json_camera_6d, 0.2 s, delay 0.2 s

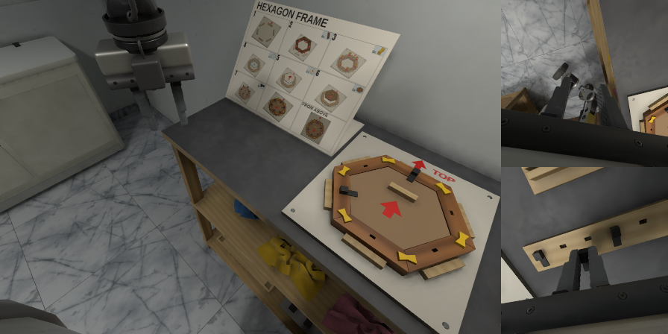R 506 243 282, 0 67 75, 65 56 -51, 13. L -137 -79 387, 0 67 75, 96 -20 18, 38. Base. Camera 447, 0 -67 -74
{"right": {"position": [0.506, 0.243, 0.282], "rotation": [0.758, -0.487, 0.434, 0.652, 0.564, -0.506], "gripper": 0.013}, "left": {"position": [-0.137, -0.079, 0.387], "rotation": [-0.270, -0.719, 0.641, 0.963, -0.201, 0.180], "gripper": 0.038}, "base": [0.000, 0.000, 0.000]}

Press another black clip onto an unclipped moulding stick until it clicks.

{"right": {"position": [0.480, 0.225, 0.288], "rotation": [0.918, -0.291, 0.269, 0.396, 0.685, -0.611], "gripper": 0.000}, "left": {"position": [-0.137, -0.079, 0.387], "rotation": [-0.270, -0.719, 0.641, 0.963, -0.201, 0.180], "gripper": 0.038}, "base": [0.000, 0.000, 0.000]}
